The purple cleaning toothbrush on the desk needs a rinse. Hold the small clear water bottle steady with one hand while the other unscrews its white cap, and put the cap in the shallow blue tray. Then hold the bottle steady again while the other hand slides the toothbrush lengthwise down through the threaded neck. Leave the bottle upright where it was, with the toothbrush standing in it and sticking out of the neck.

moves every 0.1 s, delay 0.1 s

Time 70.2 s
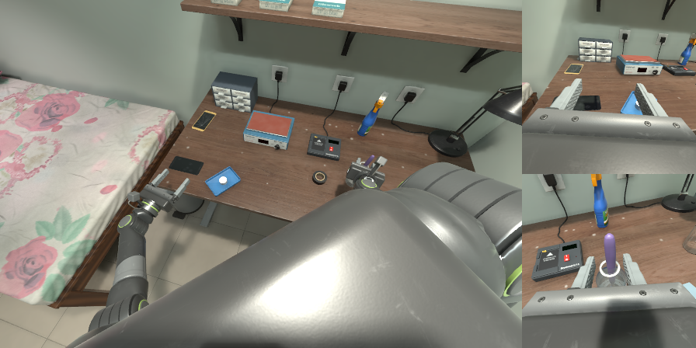C558 R596664364542542580588500453051e605615259 L419665351543505590590500457084e424634240

hold
R499497497
R497495494
R495492488
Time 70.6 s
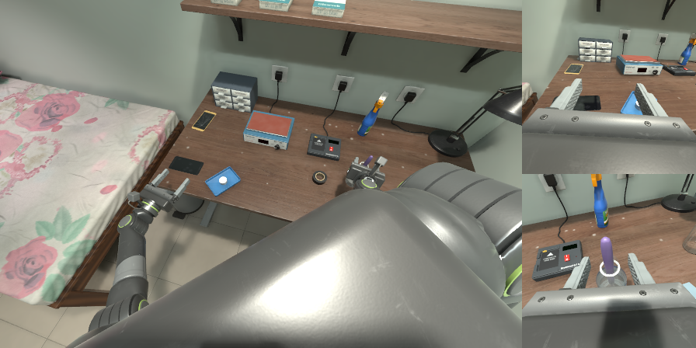C558 R596664363542542580588500453060e605615258 L419665351543505590590500457084e424634240

R491487482
R488482475
R485479470
R484479470
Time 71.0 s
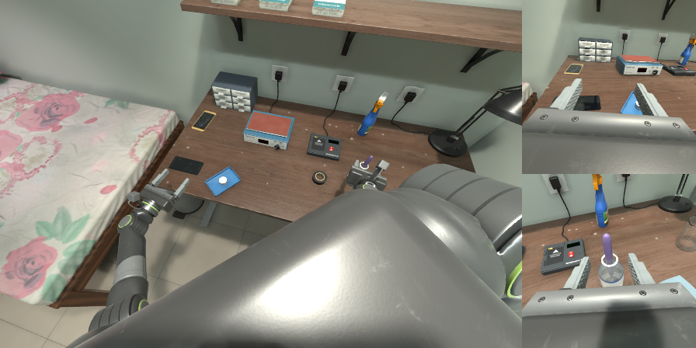C558 R591657353542542580588500453060e605613249 L419665351543505590590500457084e424634240

R486481474
R490485480
R494490487
R497495493
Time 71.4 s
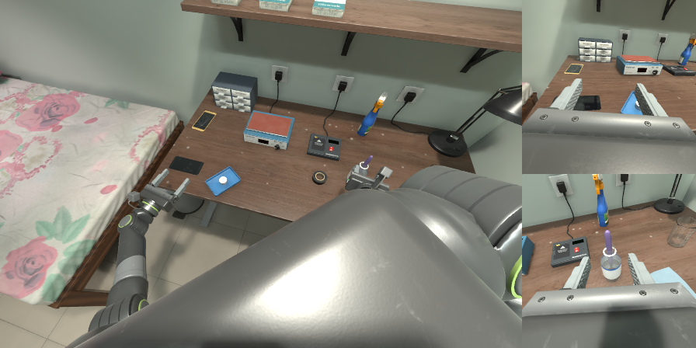C558 R586650345542542580588500453060e603612241 L419665351543505590590500457084e424634240

hold
R499499498
hold
hold
